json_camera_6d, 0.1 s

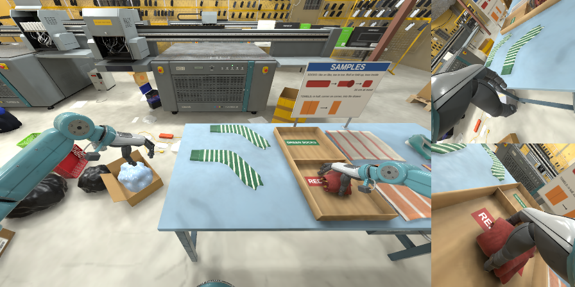R 497 167 623, 0 74 67, -23 -65 72, 95, tips 15 -9 124, 21 101 126, 4 103 125. L -280 58 550, 0 74 67, -73 46 -51, 46, tips 15 -16 125, 21 -77 125, 5 -77 125. Base. Head 0 42. Camera 1384, 0 -74 -67
{"right": {"position": [0.497, 0.167, 0.623], "rotation": [-0.974, 0.153, -0.166, -0.226, -0.654, 0.722], "gripper": 0.095, "thumb": [0.015, -0.009, 0.124], "index": [0.021, 0.101, 0.126], "middle": [0.004, 0.103, 0.125]}, "left": {"position": [-0.280, 0.058, 0.550], "rotation": [0.681, 0.492, -0.542, -0.732, 0.456, -0.506], "gripper": 0.046, "thumb": [0.015, -0.016, 0.125], "index": [0.021, -0.077, 0.125], "middle": [0.005, -0.077, 0.125]}, "base": [0.000, 0.000, 0.000], "head": [-0.001, 0.735]}

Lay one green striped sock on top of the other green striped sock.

{"right": {"position": [0.497, 0.157, 0.613], "rotation": [-0.974, 0.153, -0.167, -0.226, -0.654, 0.722], "gripper": 0.096, "thumb": [0.015, -0.009, 0.124], "index": [0.021, 0.103, 0.126], "middle": [0.004, 0.104, 0.125]}, "left": {"position": [-0.280, 0.058, 0.550], "rotation": [0.681, 0.492, -0.542, -0.732, 0.456, -0.506], "gripper": 0.046, "thumb": [0.015, -0.016, 0.125], "index": [0.021, -0.077, 0.125], "middle": [0.005, -0.077, 0.125]}, "base": [0.000, 0.000, 0.000], "head": [0.001, 0.733]}
